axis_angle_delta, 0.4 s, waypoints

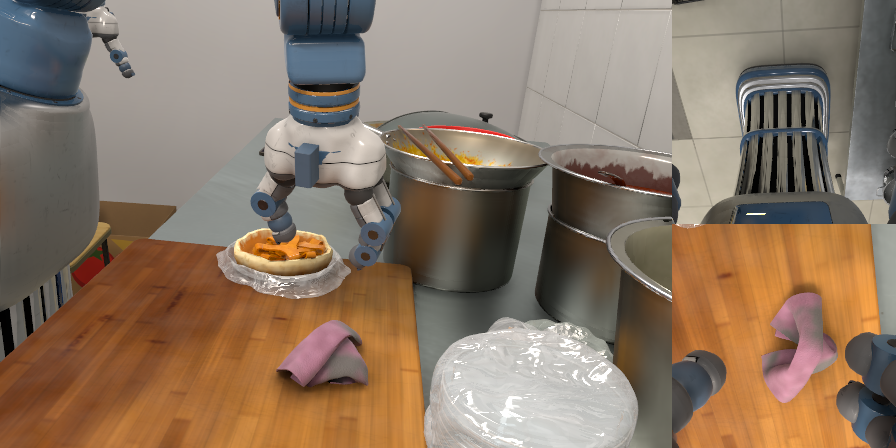R -252 -569 161, 20 -5 -98, -26 -97 0, 59, tips 0 -42 116, 16 40 117, -15 41 117. L 447 -21 211, 0 0 -100, 0 -100 0, 115, tips 0 72 116, 15 -71 117, -15 -71 117. Camera -788 -607 360, 94 5 -34, 8 -99 8

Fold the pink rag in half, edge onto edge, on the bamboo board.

right position: -0.5 -0.1 -0.5; rotation: 0.12 0.04 -0.99 20.2; gripper: 5.0; thumb: 0.0 0.5 0.0; index: 0.0 -0.3 0.0; middle: 0.0 -0.3 0.0
left position: 0.0 0.0 0.0
